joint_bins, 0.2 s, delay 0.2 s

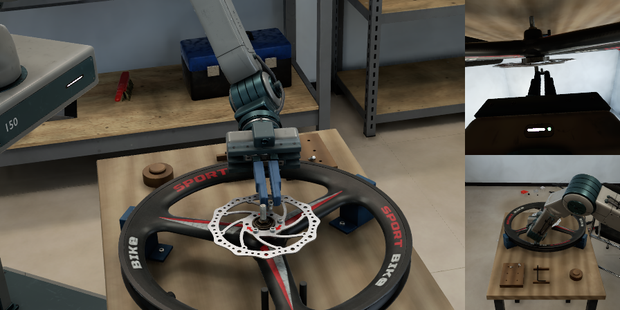R joints -21 63 -25 90 -90 48 -28, 720 -150 124, 47 -84 -26, 87 49 -1, 7. Torso joints 555. Camera 1099 -1018 745, -39 77 -50, 90 42 -5

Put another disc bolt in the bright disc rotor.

127 129 127 129 125 128 132 0 128
